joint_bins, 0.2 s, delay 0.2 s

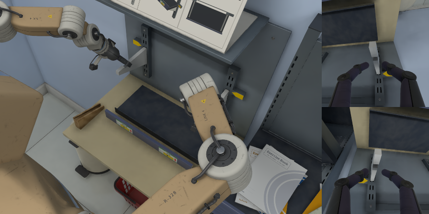R joints 110 22 -108 80 -60 -9 53, 603 -196 1023, 57 7 -82, -9 100 2, 30, tips 0 -24 146, 0 23 146. L joints 111 19 -110 78 -59 -7 55, 604 185 1023, 56 -6 -83, 8 100 -2, 30, tips 0 24 146, 0 -23 147. Torso joints 504. Camera 3 -418 1811, 51 36 -78, 59 -80 2

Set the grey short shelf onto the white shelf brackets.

132 137 121 153 138 135 105 63 128 128 128 128 128 128 129 138 128 154 134 129 104 64 128 129 128 128 128 128 128
